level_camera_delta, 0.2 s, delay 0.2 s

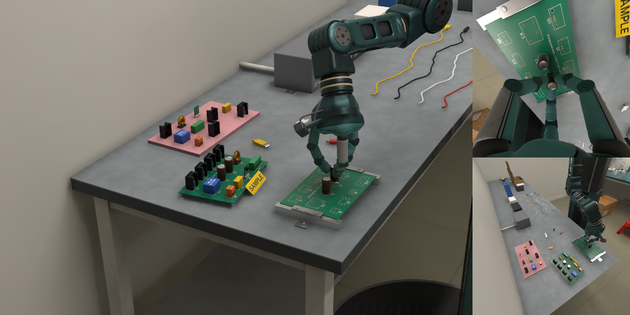R 164 703 1280, -1 100 9, -14 -9 99, 13, tips 0 -14 152, 13 8 154, -13 8 154. Base. Camera 763, -2 47 88, 100 4 0

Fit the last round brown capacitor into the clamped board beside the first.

R500502500500500500487t500506497i492495496m507495496 B500500500
